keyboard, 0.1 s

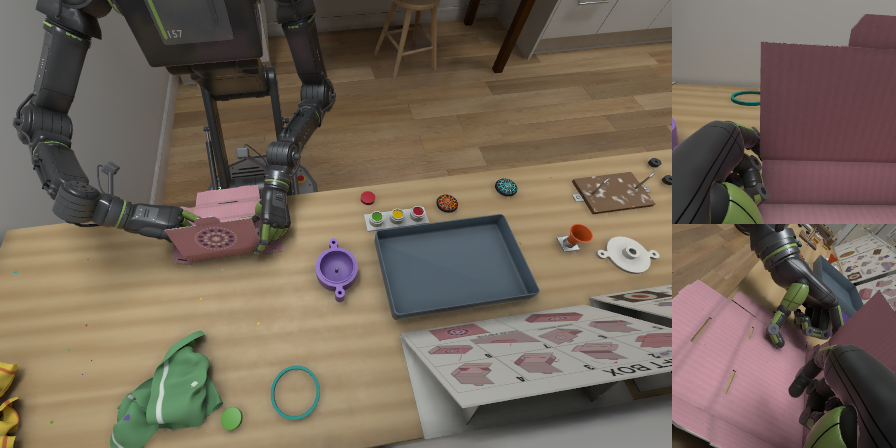R -356 712 395, 20 98 1, 98 -20 8, 37, tips 16 10 112, 15 82 113, 6 44 74, -10 40 66, -22 39 60. L -202 726 384, -54 67 -51, -43 30 85, 46, tips 13 -4 116, 15 -86 121, 6 -44 74, -10 -40 66, -21 -39 59. Base. Camera 749, 0 86 51, 100 0 0

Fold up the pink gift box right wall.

R> r1 x5 L> z5
